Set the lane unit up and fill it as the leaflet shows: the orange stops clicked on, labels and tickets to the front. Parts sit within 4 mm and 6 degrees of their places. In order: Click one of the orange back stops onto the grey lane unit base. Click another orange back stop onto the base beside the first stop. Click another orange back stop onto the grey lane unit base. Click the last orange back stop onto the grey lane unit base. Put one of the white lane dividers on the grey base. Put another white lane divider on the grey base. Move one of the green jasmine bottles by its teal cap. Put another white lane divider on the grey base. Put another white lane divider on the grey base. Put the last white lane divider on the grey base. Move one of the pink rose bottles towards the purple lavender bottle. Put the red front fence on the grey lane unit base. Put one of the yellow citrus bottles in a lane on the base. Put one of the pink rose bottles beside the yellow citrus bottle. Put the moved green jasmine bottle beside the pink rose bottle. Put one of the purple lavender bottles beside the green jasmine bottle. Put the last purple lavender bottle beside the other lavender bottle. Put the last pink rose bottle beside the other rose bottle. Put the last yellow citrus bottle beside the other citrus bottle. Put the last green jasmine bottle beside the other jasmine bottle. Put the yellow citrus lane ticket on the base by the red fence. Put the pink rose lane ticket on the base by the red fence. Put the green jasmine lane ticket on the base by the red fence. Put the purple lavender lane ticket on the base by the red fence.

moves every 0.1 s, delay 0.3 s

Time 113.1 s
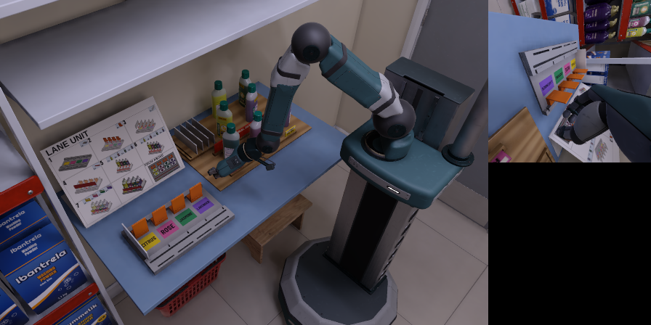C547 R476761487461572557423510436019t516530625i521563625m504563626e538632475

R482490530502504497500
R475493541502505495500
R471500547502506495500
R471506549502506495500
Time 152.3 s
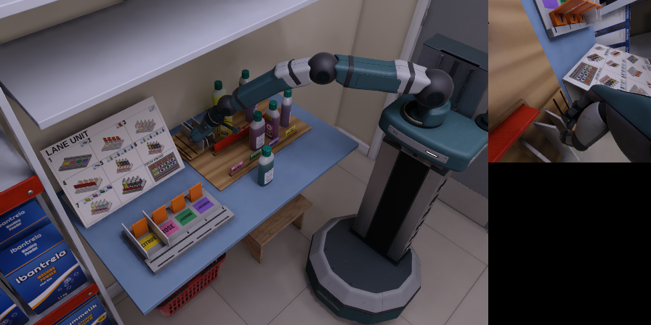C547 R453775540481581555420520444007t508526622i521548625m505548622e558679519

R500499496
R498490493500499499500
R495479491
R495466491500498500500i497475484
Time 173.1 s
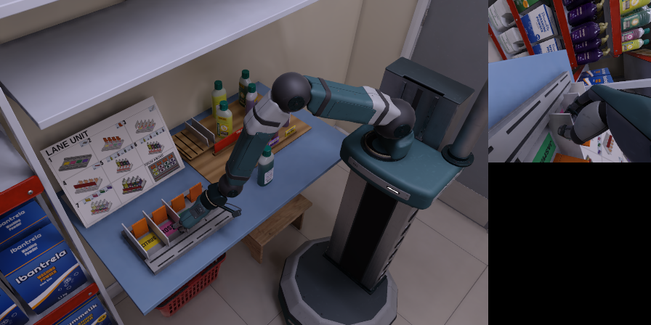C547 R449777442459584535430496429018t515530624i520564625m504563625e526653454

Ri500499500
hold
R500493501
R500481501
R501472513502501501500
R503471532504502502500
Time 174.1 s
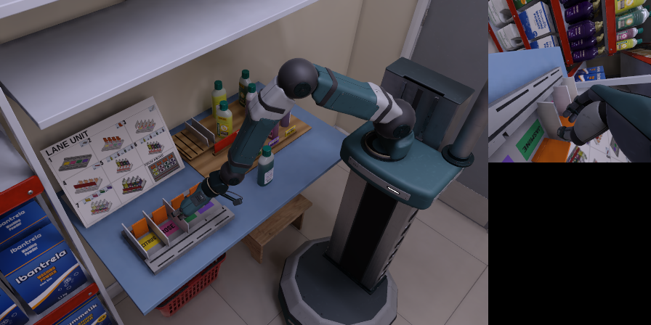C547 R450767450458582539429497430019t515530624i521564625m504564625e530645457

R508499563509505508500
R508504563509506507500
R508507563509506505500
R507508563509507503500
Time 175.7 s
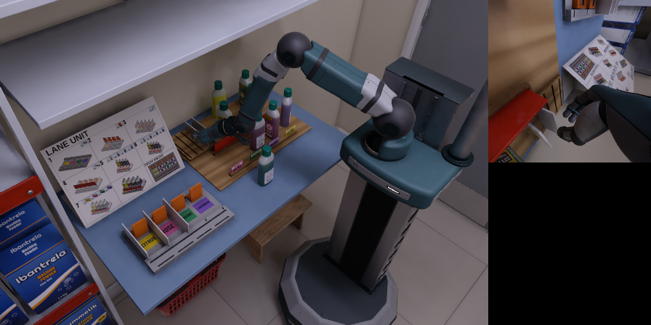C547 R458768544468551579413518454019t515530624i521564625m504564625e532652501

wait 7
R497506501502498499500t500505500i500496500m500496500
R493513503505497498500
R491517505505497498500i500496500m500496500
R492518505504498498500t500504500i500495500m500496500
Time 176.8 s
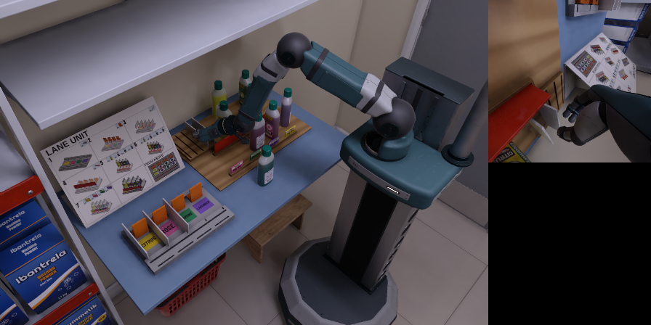C547 R458769545468551580413518454019t515530624i521563625m504564625e532653502

R494516505t500504500m500496500
R495514505502499500500t500504500i500495500m500496500
R497509503501500500500t500504500i500495500m500495500
Rt500499500i500495500m500495500
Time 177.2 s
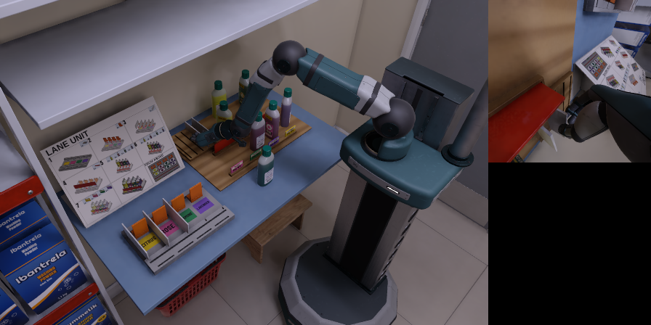C547 R455775547467547582416524452008t515536624i521558625m504559625e530660503

Ri500499500m500495500
Rt501511497i499494498m500498499
Rt504529488i498485492m500495496
Rt506542477i498475486m501490493
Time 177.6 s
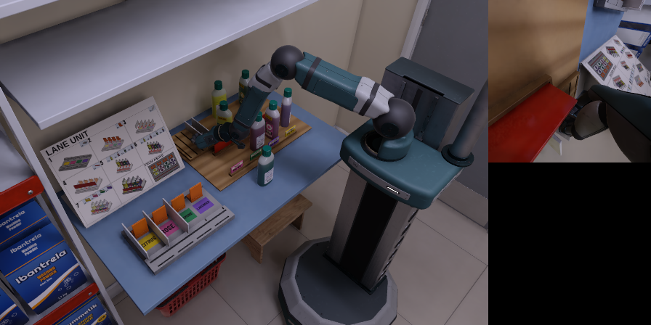C547 R454778548466546582416524452003t515536625i521553626m504554626e529664504

Rt507543474i499473484m501487492
R500498500i500473484m501487492
R500494500
R500489500
R498480497501499500500
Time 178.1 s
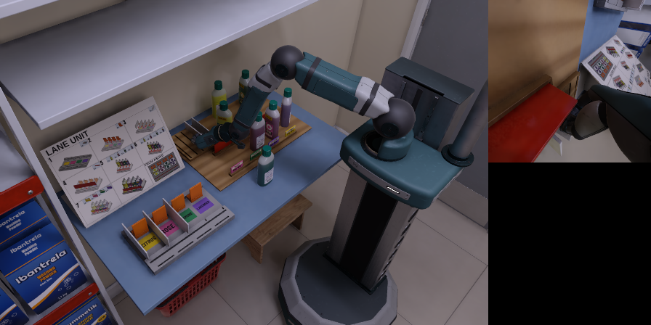C547 R454779548466546582416524452000t514539624i520552625m505553624e529664504

R496473495
R497467498500499500500
R498463498
R504463486498500502500
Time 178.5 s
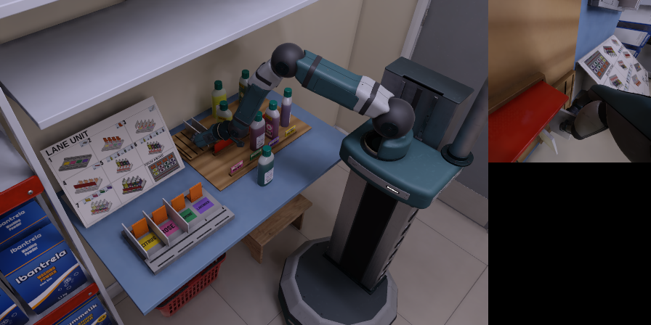C547 R453775547466546582416524451000t515540624i521552625m507553624e529661503

R510468472496499503500
R514476457495498503500m498485492
R515483449495496503500
R517489445495495503500
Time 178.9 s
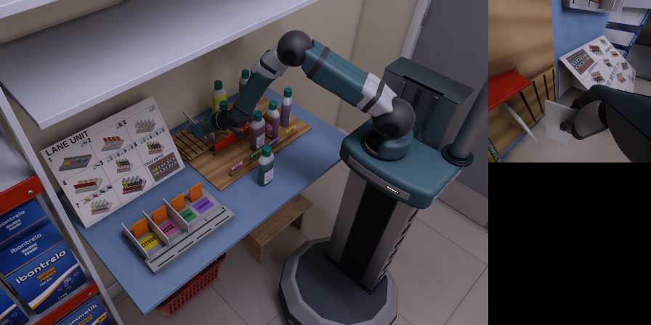C547 R452760544465547581416523450000t515540624i521552625m507554624e533649500

R518491444495495504500
R518491443495494504500
R518491444495494504500
R517492450495494503500
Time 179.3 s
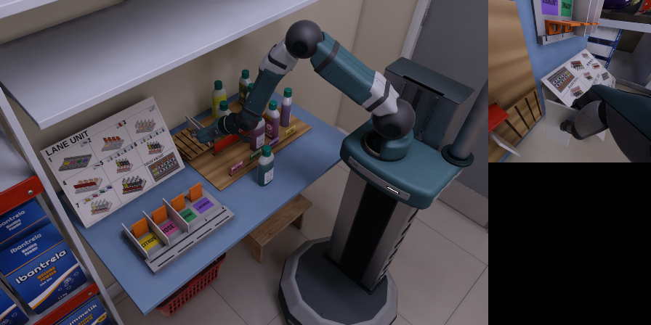C547 R458753524458551576418515445000t514540624i521552625m504554625e537638491

R515493458496495502500
R509496475498497502500
R503499490
R499500498500500500500
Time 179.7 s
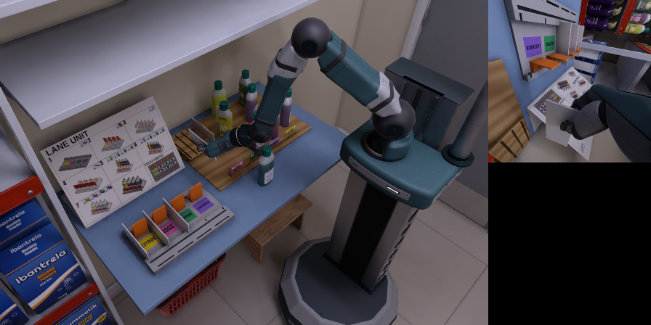C547 R466749502450553568423507437000t514540624i521552625m504554625e539631481

hold
R500500500
R501500500500500500500
hold
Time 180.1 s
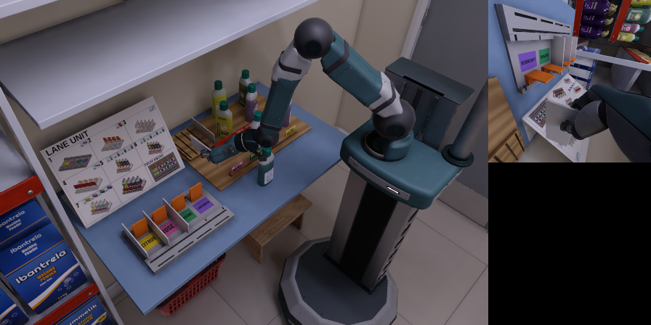C547 R468748495447554565424504435000t514540624i521552625m504554625e540630478

R500500500
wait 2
B504500500
B514500500
B529500500
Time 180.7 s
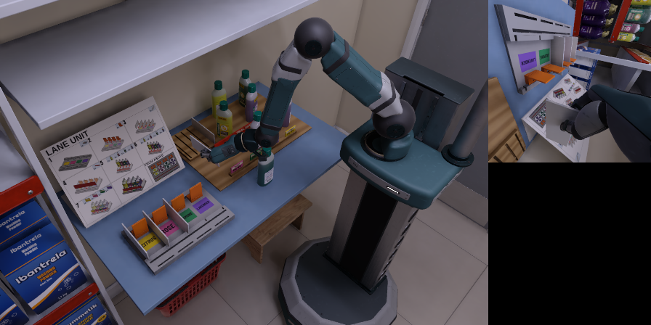C547 R468748495447554565424504435000t514540624i521552625m504554625e540630478

B544500500
B555500500
B560500500
B560500500
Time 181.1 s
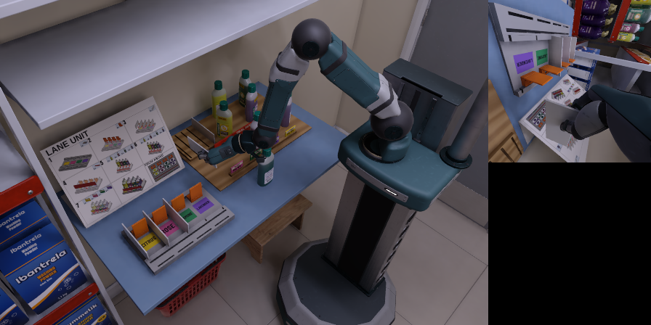C547 R464748492447554565424504435000t514540624i521552625m504554625e536630474

B556500500
B548500500
B536500500
B520500500
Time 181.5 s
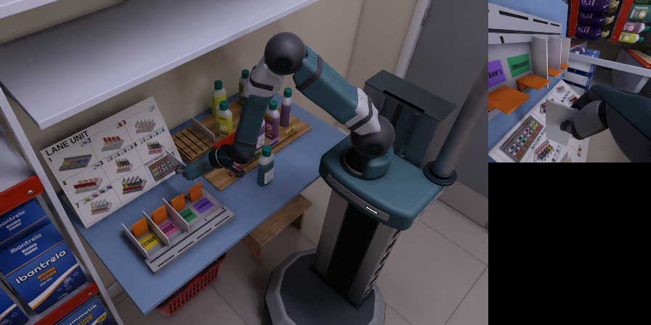C547 R446748475447554565424504435000t514540624i521552625m504554625e519630458

hold
hold
hold
Rt508540475
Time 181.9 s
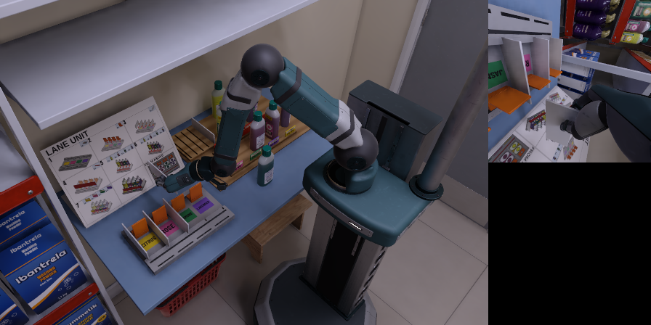C547 R435748464447554565424505435000t514540624i521552625m504554625e508630447

hold
hold
hold
R506488498
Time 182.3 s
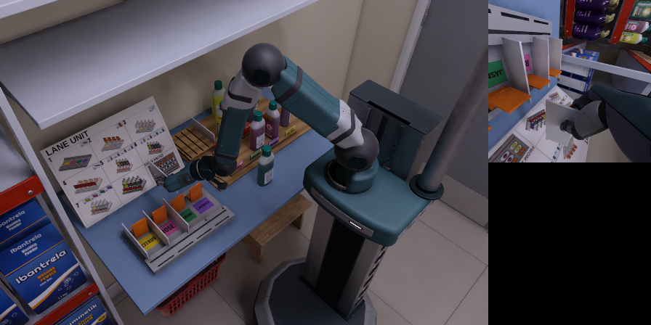C547 R435748465447554565424504435000t514540624i521552625m504554625e508630448

R516479495499500499500
R536482491498500502500
R551497489497501505500
R548523489496502506500t507539476m501485491
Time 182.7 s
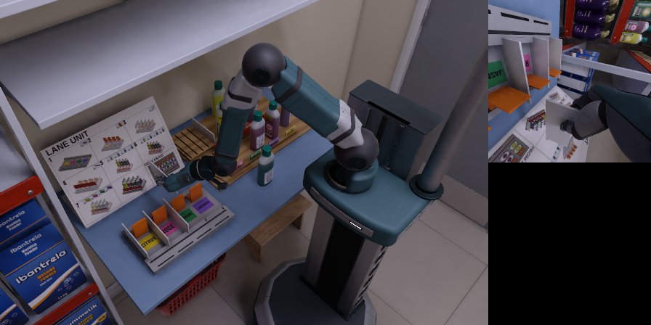C547 R436747464447554565425504435000t514541623i521552625m504554625e509629447

R535544492495502506500
R521557496496502504500
R512558498498501502500
R506548499
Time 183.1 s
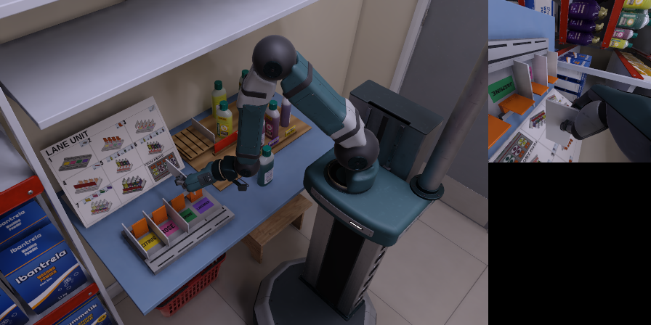C547 R453745460445554563424498435000t514541623i521552625m504554625e511626446

R503534499m499484490
R501518500
R500506500
hold
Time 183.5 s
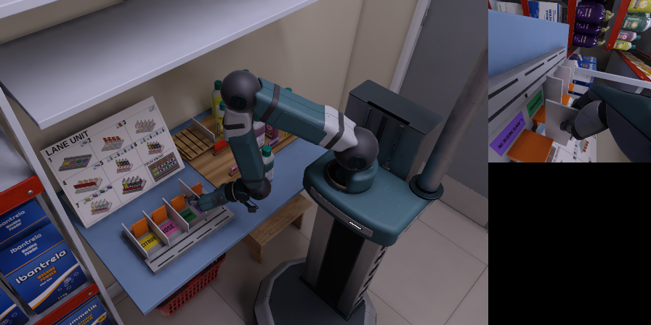C547 R459767459444554562423492437000t515541623i521552625m506554625e494650448

hold
hold
hold
hold
